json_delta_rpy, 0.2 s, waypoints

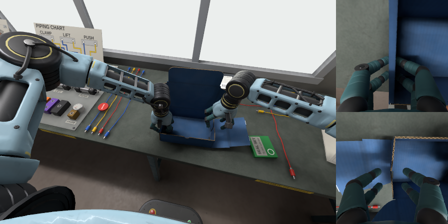R 488 -123 89, 5 6 -100, -7 100 6, 44, tips 18 -30 131, 19 30 131, -19 30 131, -19 -30 131. L 446 105 40, 7 2 -100, 6 -100 -1, 4, tips 18 11 128, 19 -10 129, -19 -10 129, -19 10 128. Base. Head 11 52. Camera 127 15 577, 61 12 -79, 20 -98 0

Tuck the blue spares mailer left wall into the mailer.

{"right": {"position": {"x": 2.6, "y": -16.5, "z": 16.2}, "rotation": {"roll": 7.0, "pitch": 1.4, "yaw": 0.0}, "index": {"index_x": 0.0, "index_y": -0.1, "index_z": 0.1}, "middle": {"middle_x": 0.0, "middle_y": -0.5, "middle_z": 0.2}, "ring": {"ring_x": 0.0, "ring_y": 0.7, "ring_z": -0.5}}, "left": {"position": {"x": 0.4, "y": 2.2, "z": -2.2}, "rotation": {"roll": 0.9, "pitch": 0.1, "yaw": -0.1}, "grip": 0.01, "thumb": {"thumb_x": 0.0, "thumb_y": -7.2, "thumb_z": -2.8}, "index": {"index_x": 0.0, "index_y": 12.1, "index_z": -5.0}, "middle": {"middle_x": 0.0, "middle_y": 11.1, "middle_z": -5.1}, "ring": {"ring_x": 0.0, "ring_y": -10.8, "ring_z": -4.7}}}
